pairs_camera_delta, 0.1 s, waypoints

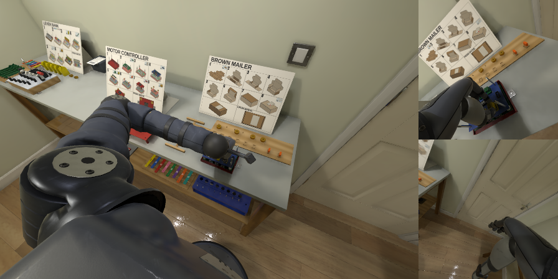R 545 275 150, 0 64 77, 62 -60 50, 96, tips 15 -12 123, 21 106 124, 4 106 125, -13 107 122, -28 104 102. L 70 74 655, -1 64 77, -40 70 -59, 2, tips 15 -34 124, 16 -58 126, 6 -45 63, -10 -42 56, -22 -42 51. Base. Head 38 50. Camera 622, 0 -64 -77

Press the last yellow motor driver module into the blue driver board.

R: position x=+0 y=+0 z=+0 | L: position x=+0 y=+0 z=+0 grip=-2 thumb thumb_x=+1 thumb_y=-11 thumb_z=-3 index index_x=+2 index_y=+12 index_z=-4 middle middle_x=+0 middle_y=+0 middle_z=+0 ring ring_x=+0 ring_y=+0 ring_z=+0 little little_x=+1 little_y=+1 little_z=+1 | base forward=+0 left=+0 turn_left=+0.1 | head pan=-0.2 tilt=+0.0
